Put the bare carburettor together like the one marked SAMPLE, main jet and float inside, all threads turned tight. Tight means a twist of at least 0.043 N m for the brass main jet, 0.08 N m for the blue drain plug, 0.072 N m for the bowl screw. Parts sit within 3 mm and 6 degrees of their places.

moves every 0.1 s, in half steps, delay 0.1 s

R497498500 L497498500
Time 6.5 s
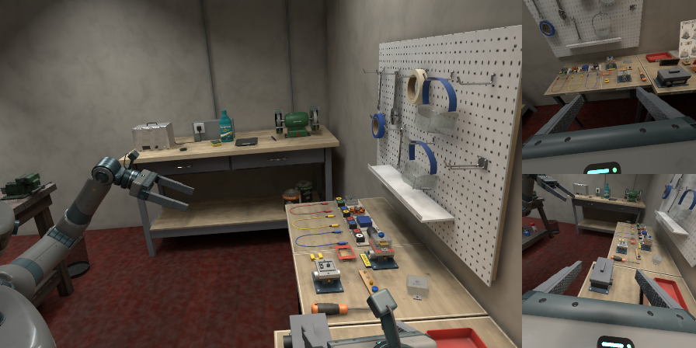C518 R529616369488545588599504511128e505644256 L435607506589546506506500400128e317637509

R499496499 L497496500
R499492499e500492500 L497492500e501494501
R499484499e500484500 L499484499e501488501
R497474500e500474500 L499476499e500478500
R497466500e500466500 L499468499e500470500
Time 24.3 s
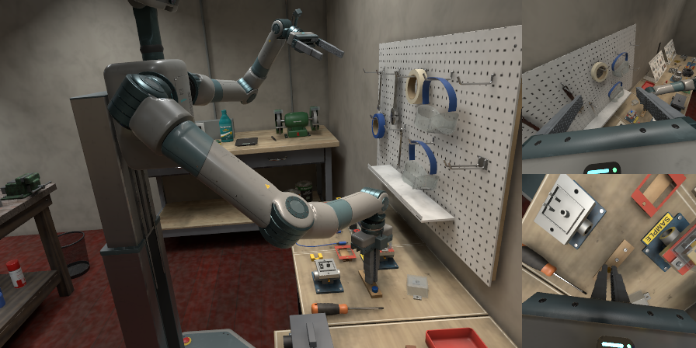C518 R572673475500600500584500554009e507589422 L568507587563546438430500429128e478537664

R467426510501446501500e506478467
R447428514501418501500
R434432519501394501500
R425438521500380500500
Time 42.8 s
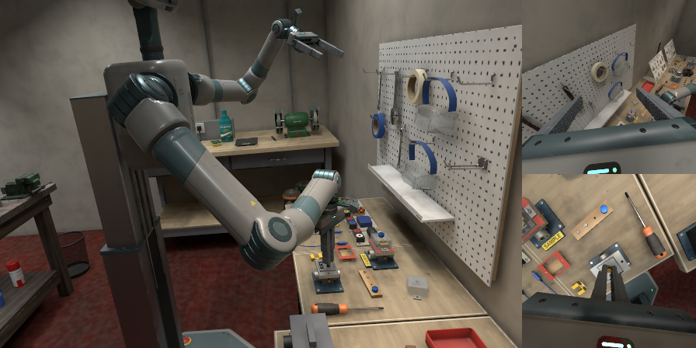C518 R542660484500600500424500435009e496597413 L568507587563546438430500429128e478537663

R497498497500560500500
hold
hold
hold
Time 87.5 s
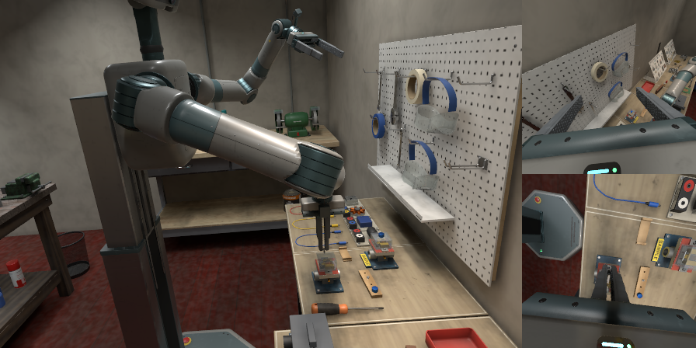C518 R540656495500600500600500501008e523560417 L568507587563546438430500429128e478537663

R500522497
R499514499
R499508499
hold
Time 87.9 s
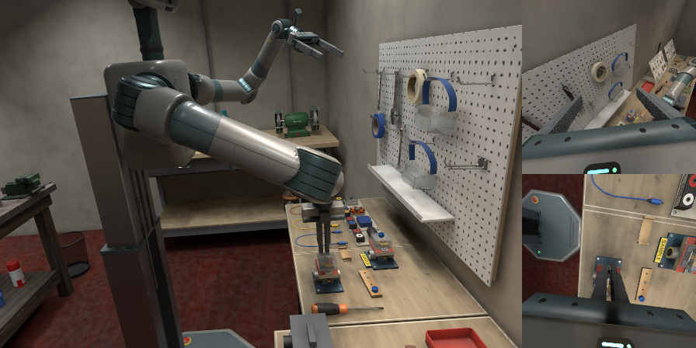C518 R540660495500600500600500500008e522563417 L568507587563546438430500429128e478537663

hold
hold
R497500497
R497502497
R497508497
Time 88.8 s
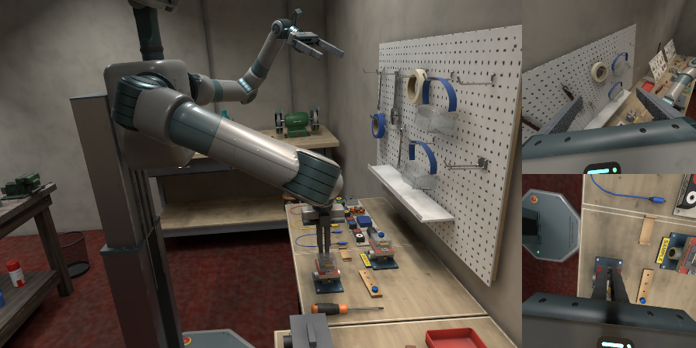C518 R540662495500600500600500500008e522564417 L568507587563546438430500429128e478537663

hold
hold
hold
R499502499500500500510
R499502499500500500509
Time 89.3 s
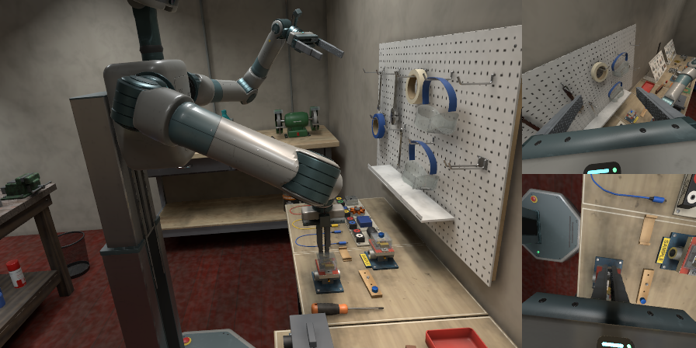C518 R540662495500600500600500500010e522565418 L568507587563546438430500429128e478538663

hold
hold
R497494500
R499488499
R499472499
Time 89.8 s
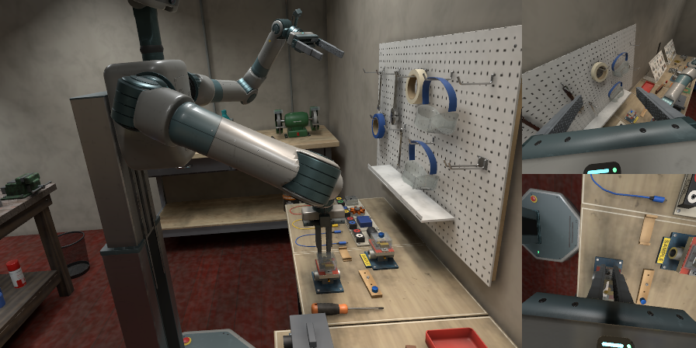C518 R540663495500600500600500500017e522565418 L568507587563546438430500429128e478537663

R497456497
R497440497
R499428499
R507424495500500500540
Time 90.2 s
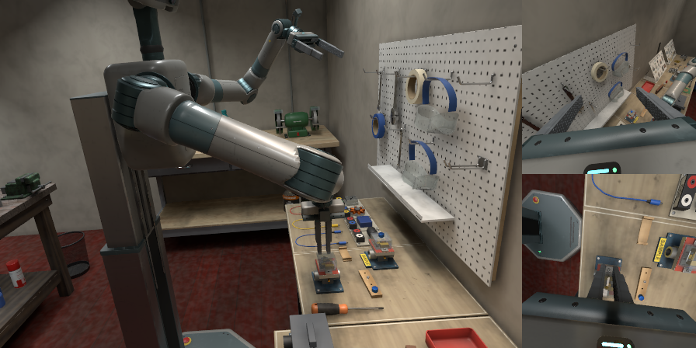C518 R540655495500600500600500500017e523560416 L568507587563546438430500429128e478537663

R518424489500498500540
R543436477500498500535
R570450464500496500500
R591480453e505472491
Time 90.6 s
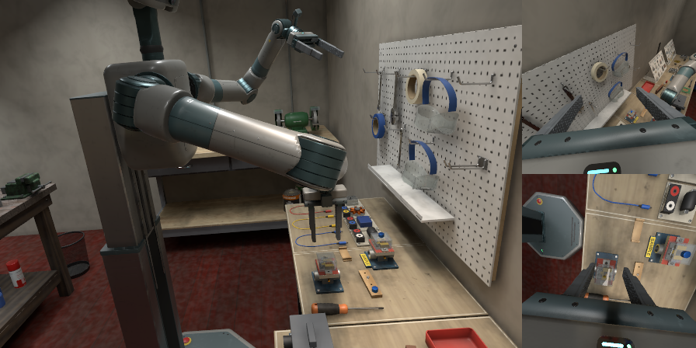C518 R543644494500600500600500501066e524554414 L568507587563546438430500429128e478537663

R600514450500496500500e504488501
R594556453
R583590459
R569612466500498497500
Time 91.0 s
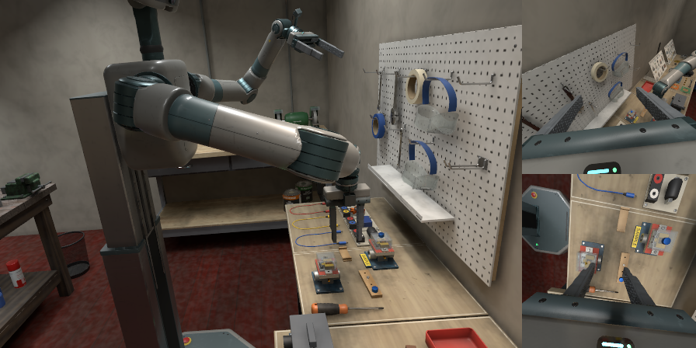C518 R561647486499600500600501503066e525553414 L568507587563546438430500429128e478537663

R557618470500498497500
R543602477
R530576482500498497500
R518548489
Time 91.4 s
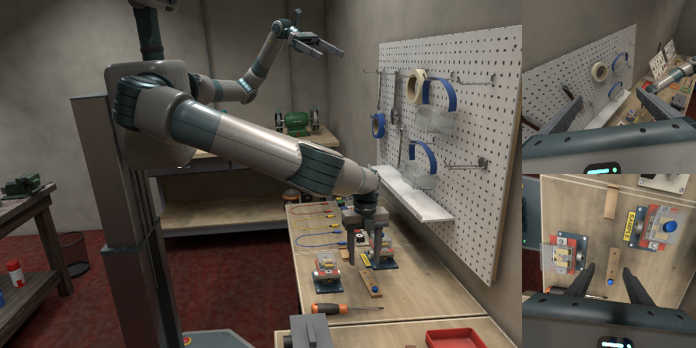C518 R570664481499600500600501503066e524561419 L568507587563546438430500429128e478537664

hold
hold
hold
hold
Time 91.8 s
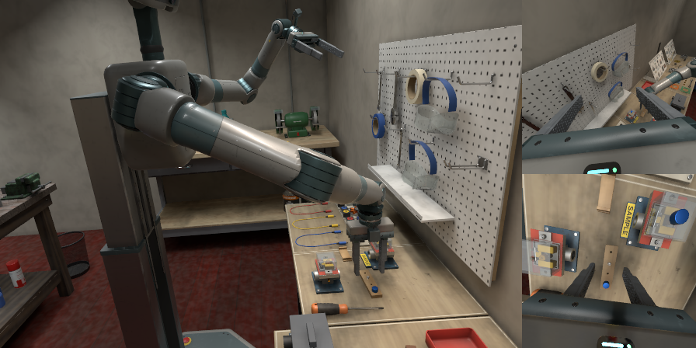C518 R572670480500600500600500504066e523565421 L568507587563546438430500429128e478537664

hold
hold
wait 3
R497502497500500500460
R499506499500500500460
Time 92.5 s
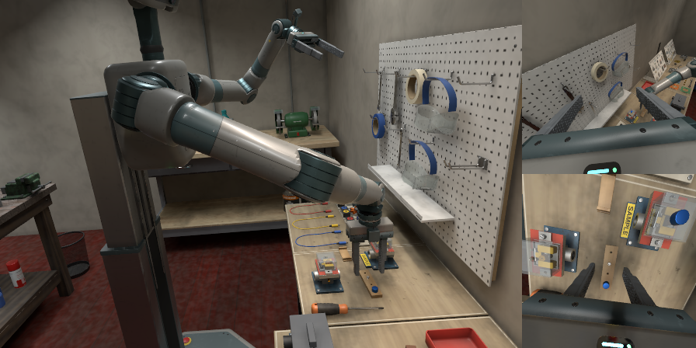C518 R572670480501600500600499504062e523565421 L568507587563546438430500429128e478537663

R499512499500500500460
R499518499
R497522497
R497524497
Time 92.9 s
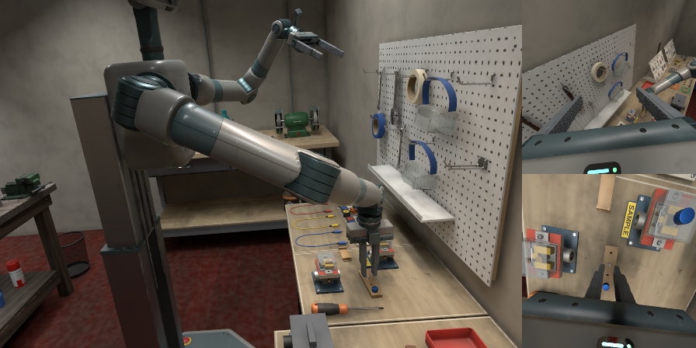C518 R572672480500600500600500504022e523566422 L568507587563546438430500429128e478537663

R499520499
R499514499
hold
R499502499501500501478
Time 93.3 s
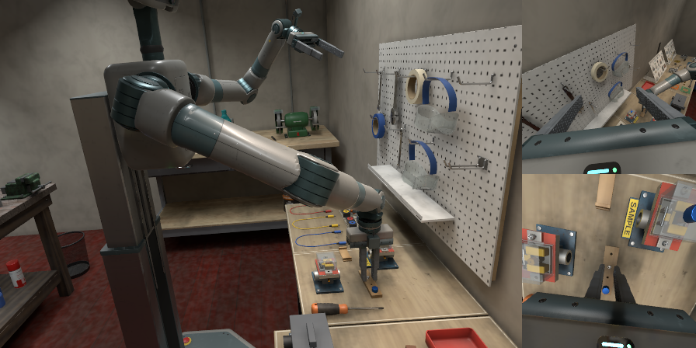C518 R572676480500600500600500504022e522568424 L568507587563546438430500429128e478537663

hold
hold
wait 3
R496490499
R496480499
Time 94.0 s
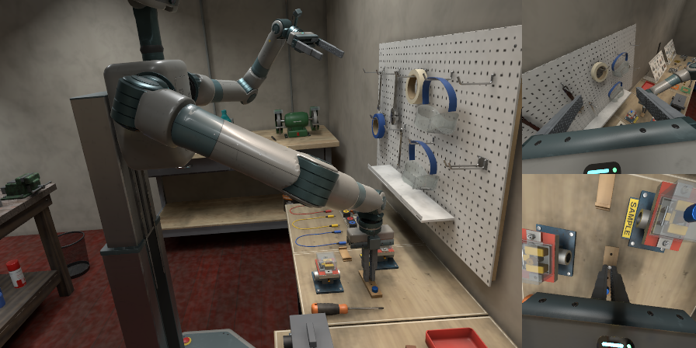C518 R572676480500600500600500504008e522568424 L568507587563546438430500429128e478537663

R497462497
R494446497
R481426494
R464412492500502500500
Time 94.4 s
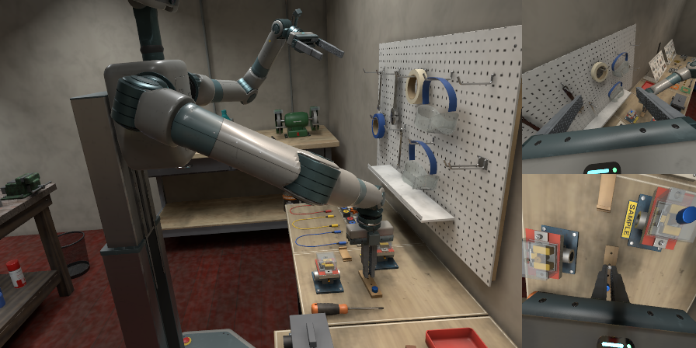C518 R572670480500600500600500504008e523564420 L568507587563546438430500429128e478537663

R438402485
R417398481
R397410477499504501500
R387430476
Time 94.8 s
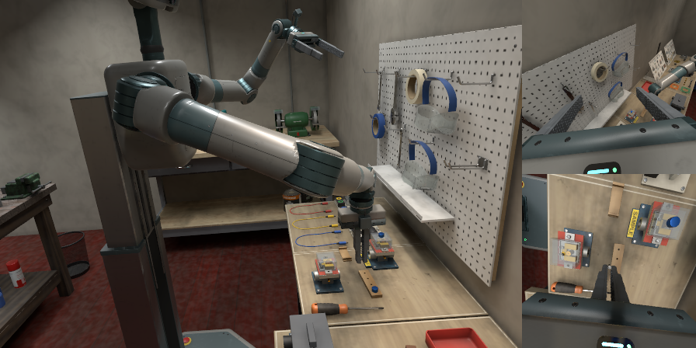C518 R562654478501600500600499503008e521555407 L568507587563546437430500429128e478537664

R388466477500504503500
R398498478500504503500e475500456
R423522484
R448528488
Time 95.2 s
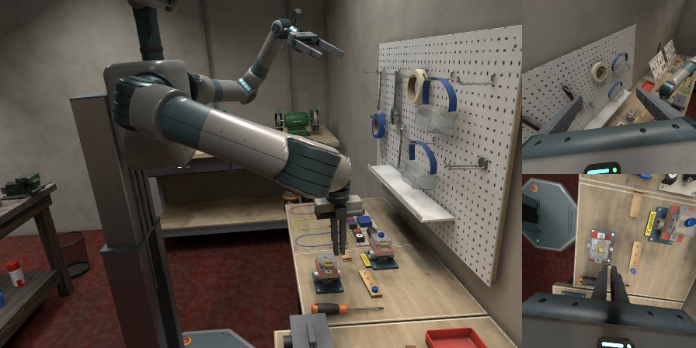C518 R544648474501600500600499501008e517553398 L568507587563546438430500429128e477537664

R474522493
hold
hold
hold
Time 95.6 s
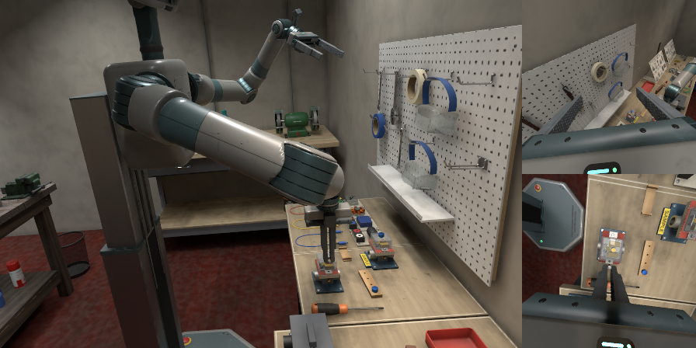C518 R540652473500600500600500500008e516555397 L568508587563546438430500429128e477537664

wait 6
R497502500
R497506500
R497514500
R499522499
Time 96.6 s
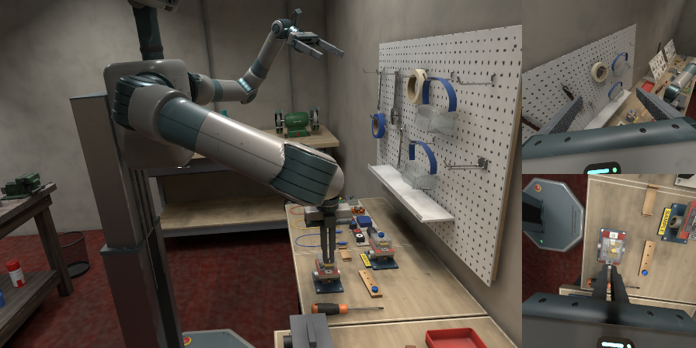C518 R540653474500600500600500500008e516556398 L568507587563546438430500429128e477537664

R499528499
R500532497
R500528497
R499522499
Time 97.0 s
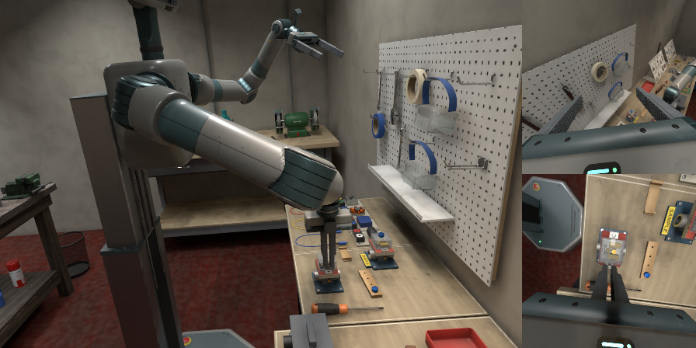C518 R540657474500600500600500500008e516558398 L568507587563546438430500429128e477537664

R497514497
hold
R497502497
R499500499
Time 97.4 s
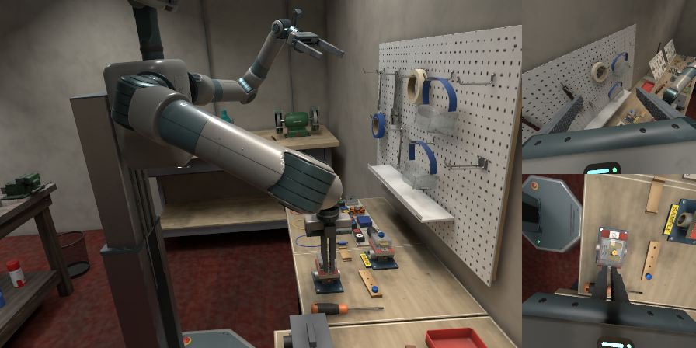C518 R540660474500600500600500500008e515560399 L568507587563546438430500429128e477537664

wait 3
R499500499
R499502499
R499508499
R497510497
R497510497
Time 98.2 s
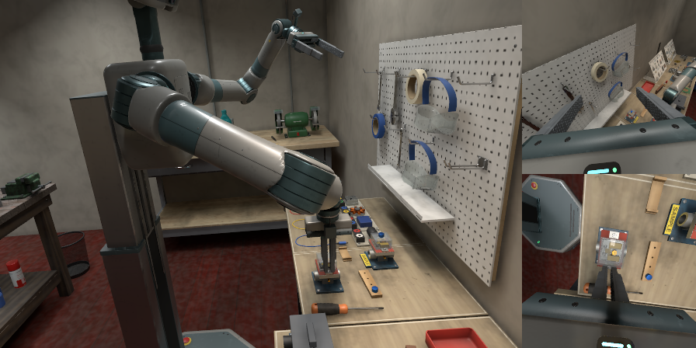C518 R540661474500600500600500500008e515561399 L568507587563546438430500429128e477537664

R499508499
hold
hold
hold
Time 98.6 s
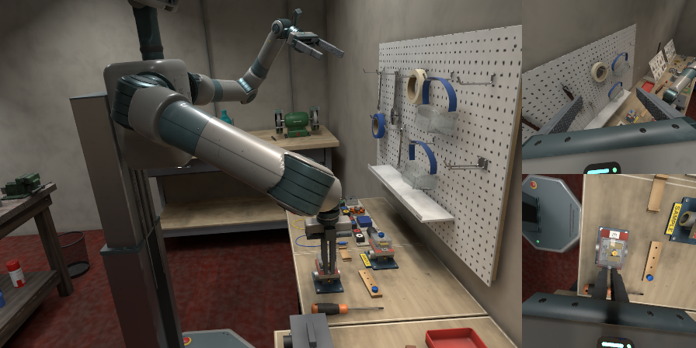C518 R540662474500600500600500500008e515561399 L568507587563546438430500429128e477537664

hold
R499502499500500500510
R499502499500500500509
hold
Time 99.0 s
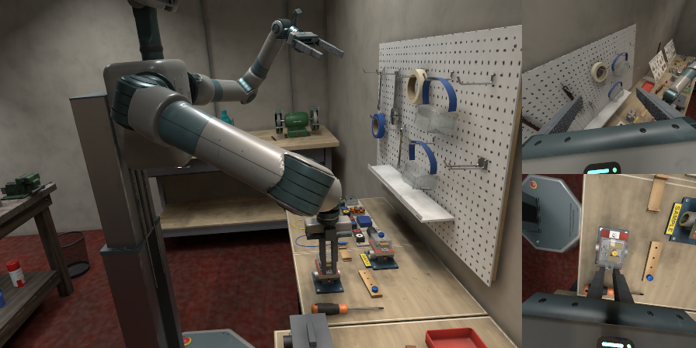C518 R540663474500600500600500500018e515561400 L568507587563546438430500429128e477537664

hold
R496494499
R497486497
R499474499501498499540
R503460497501496499540
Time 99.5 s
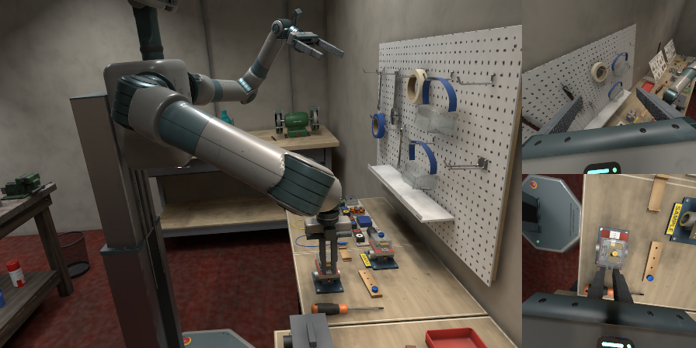C518 R540662474500600500600500500017e515561400 L568507587563546438430500429128e477537664

R514450497500484500540
R531448490500466500511
R552464488500442500500
R573488482500418500500
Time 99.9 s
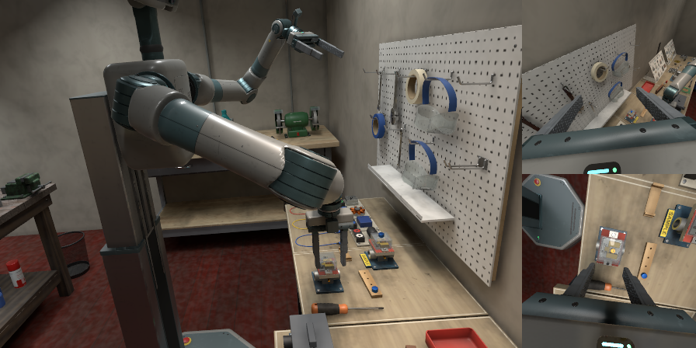C518 R542655473500600500600500508066e516556398 L568507587563546438430500429128e477537664

R585514480500402500500e531468537
R592538479500396500500e532482548
R594554477500396500500e527498551
R588566477501400499500
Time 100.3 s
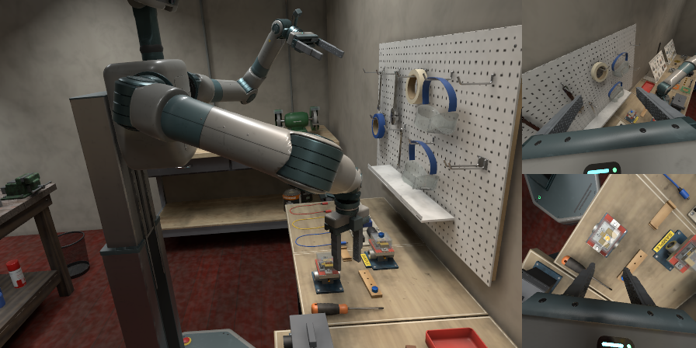C518 R555656470500600500583500556066e520551402 L568507587563546438430500429128e477537664

R581566479501408499500
R561556483500426497500
R543540488500448497500
R522520493500472497500
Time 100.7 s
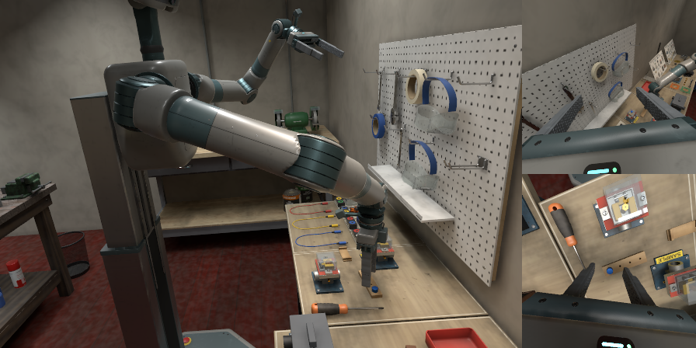C518 R570667467499600500542500591066e523555411 L568507587563546438430500429128e478538663

hold
hold
hold
hold
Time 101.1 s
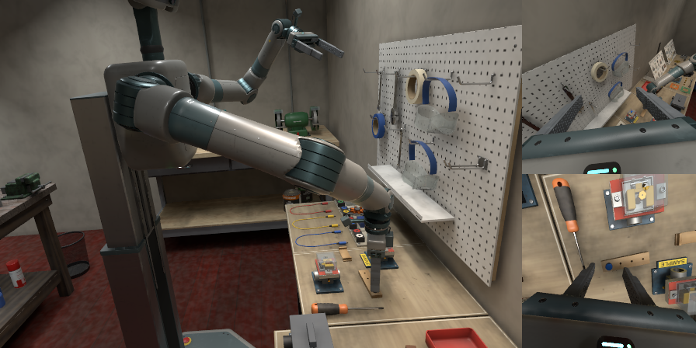C518 R573669467500600500530500595066e523557413 L568507587563546438430500429128e478537664

R497498497500500500500
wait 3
R499498499
R499500499500500500468
R499504499
R499510499
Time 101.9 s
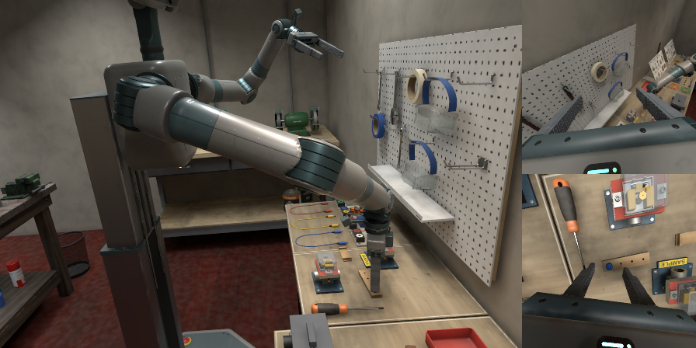C518 R573669467500600500530500595065e523557413 L568507587563546438430500429128e478538664

R499516499
R499520499
R499524499
R497522500500498500500
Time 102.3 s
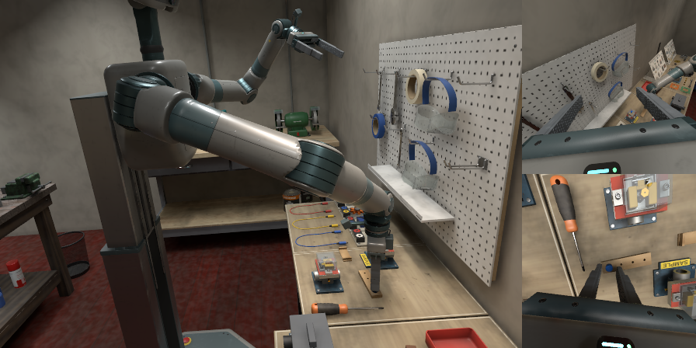C518 R573672466500600500531500595034e523559415 L568507587563546438430500429128e478538664

R496518499
R497510497
hold
R499500499501500499466
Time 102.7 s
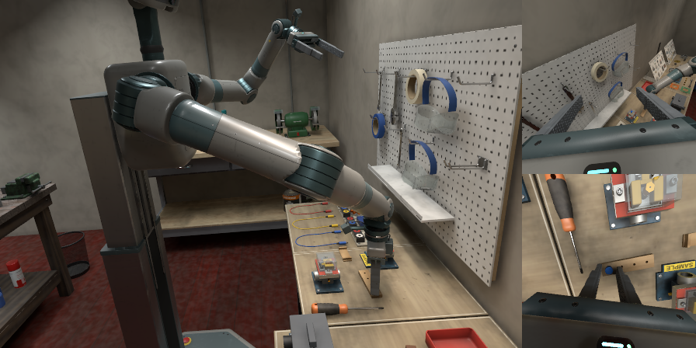C518 R573676467499600500530500595034e523561416 L568507587563546438430500429128e478538664

hold
hold
hold
hold
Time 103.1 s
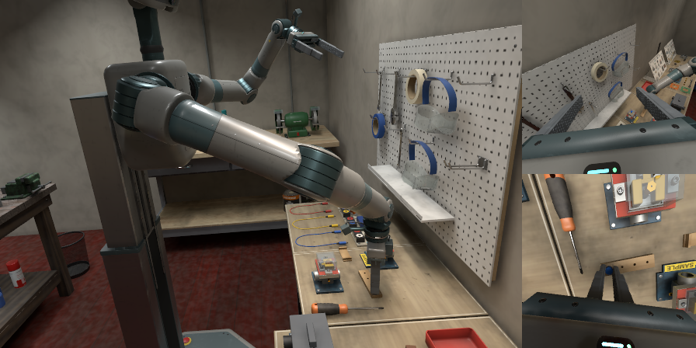C518 R573676467500600500530500595017e522561416 L568507587563546438430500429128e478538664

hold
R499492499
R499482499
R499466499
R496452499
R490438502500494500500
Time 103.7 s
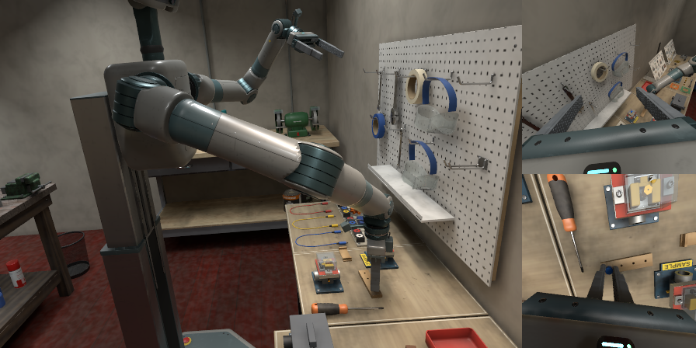C518 R573671467500600500530500595017e523558414 L568507587563546438430500429128e478538664

R480426507500484500500
R464414516499466501500
R446408527499450501500
R425406538499432501500
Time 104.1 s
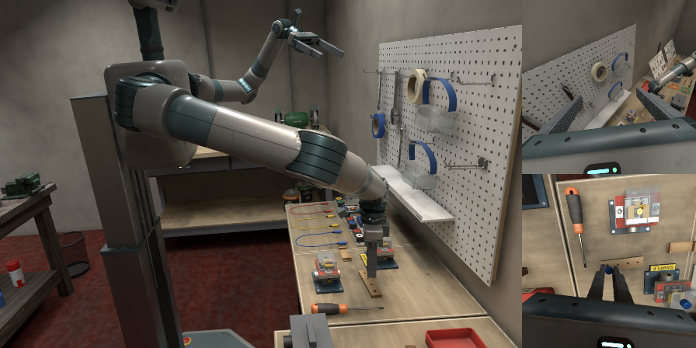C518 R568658469500600500514500599017e524549409 L568507587563546438430500429128e478538664

R410410545500418500500e509436487
R399428552501408501500
R398450553500404503500
R403484550500410503500
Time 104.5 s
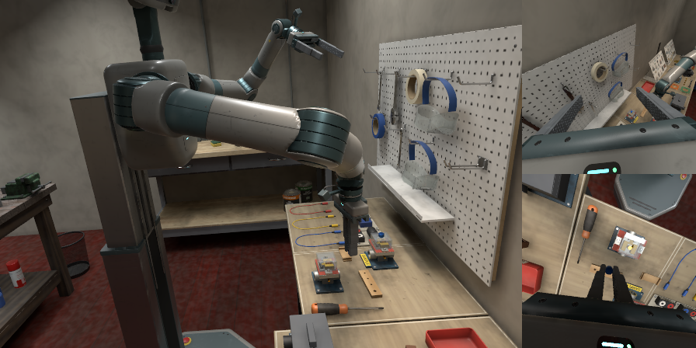C518 R555646476501600500472500596017e524541406 L568507587563546438430500429128e477537664

R414510544499420501500
R436524531500442500500
R456526522500462500500
R475518510501480501500
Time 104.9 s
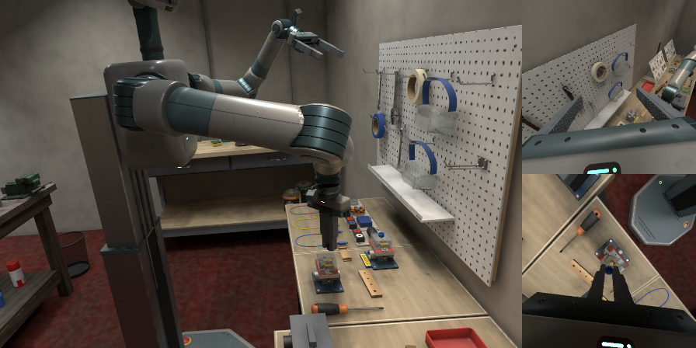C518 R541648484500600500432501573017e526541410 L568508587563546438430500429128e478537663

hold
hold
hold
hold
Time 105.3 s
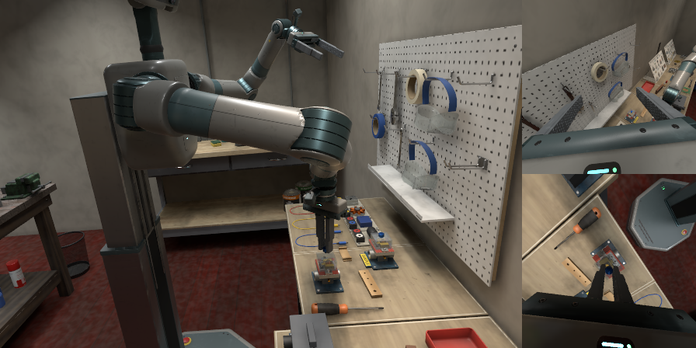C518 R540649484500600500429500571017e526542410 L568507587563546438430500429128e478537663

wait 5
R499502499
R499506499
R499512499
R499516499
R499518499
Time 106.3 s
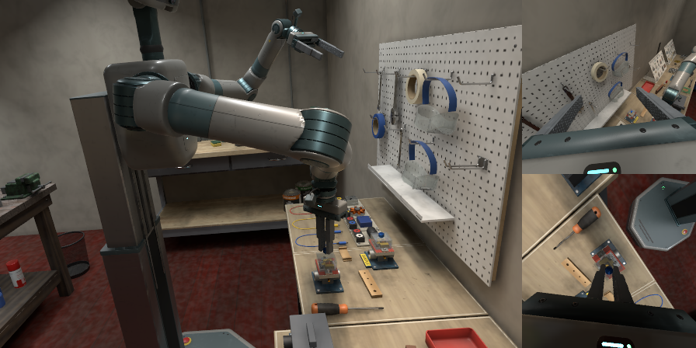C518 R540651484500600500429500571017e526543411 L568507587563546438430500429128e478537664

R499518499
R499514499
hold
hold
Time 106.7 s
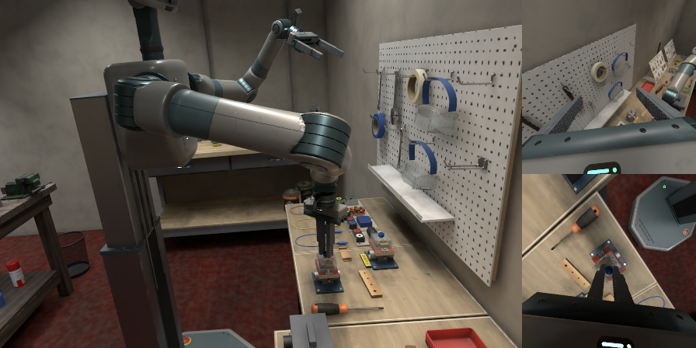C518 R540654485500600500429500571017e526544411 L568507587563546438430500429128e478537664

R499502499
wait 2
R497502497499524499500
R497502497499552499500
R497502497499592499500e493522493
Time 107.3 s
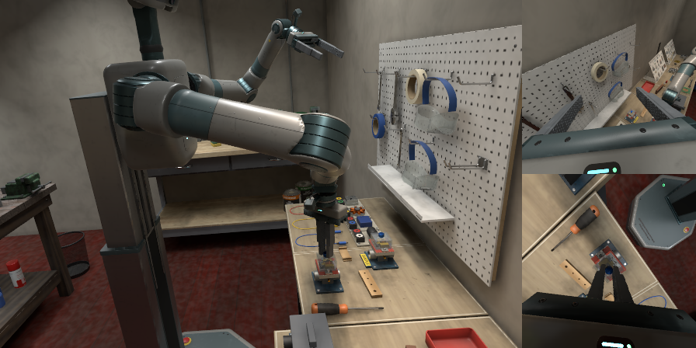C518 R540654485500600500437500578017e526546411 L568507587563546438430500429128e478537663

R499502499500622500500
R499502499500642500500
R499502499500650500500
R499502499500650500500
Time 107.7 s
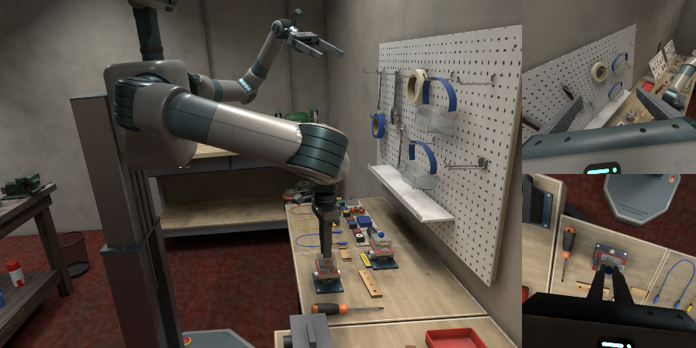C518 R540654485500600500496500600017e524549410 L568507587563546438430500429128e478538663

R499502499500650500500
R499502499500652500500e483540492
R499502499500652500500
R499502499500652500500
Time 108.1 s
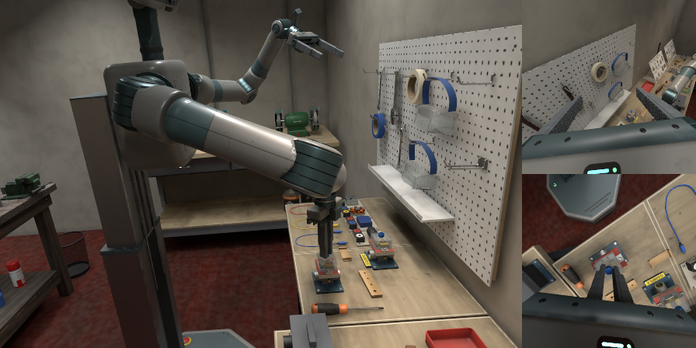C518 R540654485500600500581500559017e520557407 L568507587563546438430500429128e478538663

R497502497500652500500
R497502497500652500500
R497502497500652500500
R499502499500650500500
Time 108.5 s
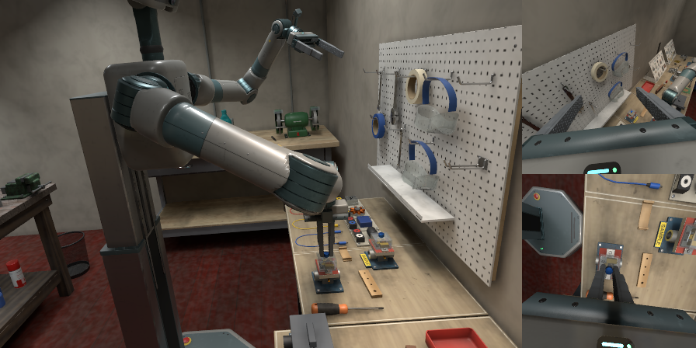C518 R540654485500600500597500476017e517565406 L568507587563546438430500429128e478538663

R499502499500650500500e477542498
R499502499500650500500
R499502499501652499500
R499502499501652499500
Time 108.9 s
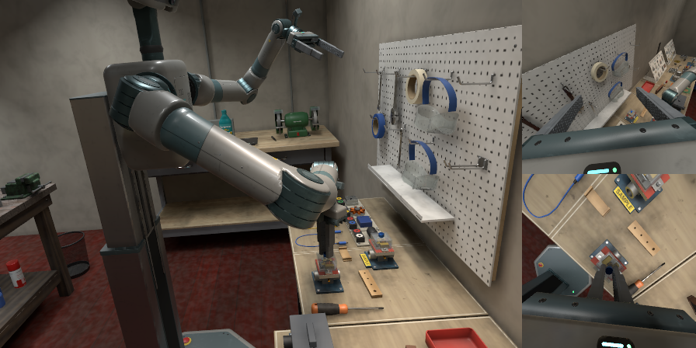C518 R540654485500600500544500410017e513572405 L568507587563546438430500429128e478538663

R499502499501652499500
R499502499500652500500
R497502497500652500500
R497502497500652500500e469548510
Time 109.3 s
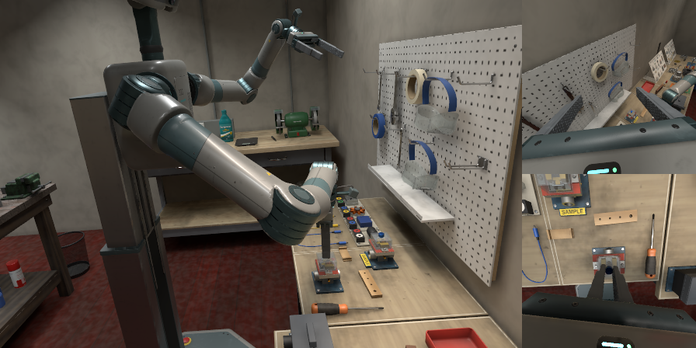C518 R540654485500600500470500405017e509578406 L568507587563546438430500429128e478538663

R497502497501646499500
R499502499501626499500
R499502499501600499500
R499502499500562500500
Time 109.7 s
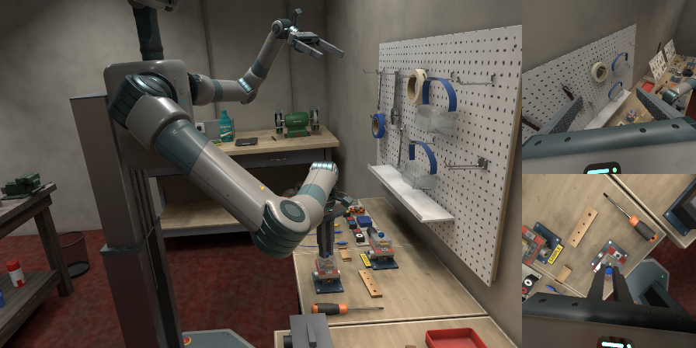C518 R540654484500600500408500461017e503588408 L568507587563546438430500429128e478537663

hold
hold
hold
hold
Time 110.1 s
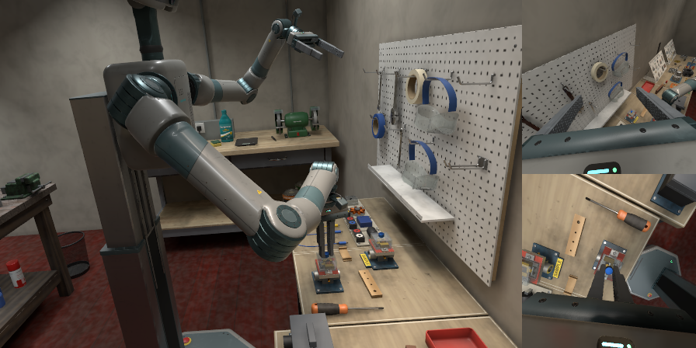C518 R540654484500600500403500474017e502589409 L568507587563546438430500429128e478538663

R499502499501476499510
R499502499501448499509
R499500499500408500500
R499496499500380500500
R497496497500360500500
